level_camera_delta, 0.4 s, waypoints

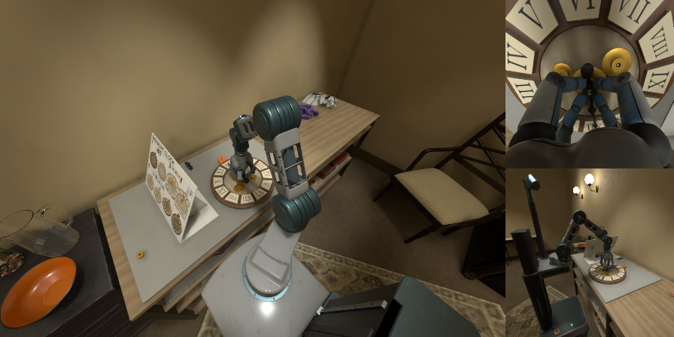R -54 683 570, -1 100 1, -99 -1 16, 24, tips 0 -21 157, 21 0 157, 0 21 157, -21 0 157. Base. Head -41 48. Camera 1566, 0 74 67, 100 0 0

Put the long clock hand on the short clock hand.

R500500500499506500485t500505498i492500496m500492496r510500496 B500500500
